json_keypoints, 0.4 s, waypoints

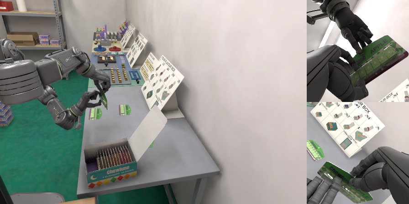R 504 148 245, 4 10 -99, 88 46 8, 0, tips 13 32 105, 20 43 106, 5 43 106, -8 34 56, -18 33 50. L 492 171 196, 90 44 0, 0 1 -100, 9, tips 14 -24 91, 16 -52 92, 6 -38 52, -8 -36 47, -18 -35 42. Base. Camera 666 -661 643, 8 87 -49, 100 -5 6
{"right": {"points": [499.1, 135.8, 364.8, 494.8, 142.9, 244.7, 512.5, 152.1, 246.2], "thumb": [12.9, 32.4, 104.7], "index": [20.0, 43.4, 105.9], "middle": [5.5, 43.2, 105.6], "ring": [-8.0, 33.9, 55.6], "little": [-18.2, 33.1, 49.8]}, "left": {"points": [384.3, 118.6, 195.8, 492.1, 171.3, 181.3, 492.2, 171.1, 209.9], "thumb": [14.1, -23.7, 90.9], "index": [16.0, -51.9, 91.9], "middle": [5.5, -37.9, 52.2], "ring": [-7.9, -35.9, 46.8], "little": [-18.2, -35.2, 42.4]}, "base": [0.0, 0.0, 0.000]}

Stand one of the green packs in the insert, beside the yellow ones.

{"right": {"points": [498.9, 132.5, 365.0, 494.6, 139.6, 244.9, 512.3, 148.9, 246.5], "thumb": [13.9, 47.9, 98.2], "index": [18.3, 34.5, 101.7], "middle": [4.5, 35.2, 101.6], "ring": [-8.0, 34.0, 52.2], "little": [-17.6, 33.2, 46.9]}, "left": {"points": [364.7, 107.7, 195.4, 472.5, 160.4, 178.3, 472.6, 160.2, 211.8], "thumb": [13.1, -19.8, 91.0], "index": [16.2, -54.5, 91.9], "ring": [-8.0, -34.4, 46.7], "little": [-18.0, -35.2, 42.3]}, "base": [-0.1, 0.0, 0.000]}
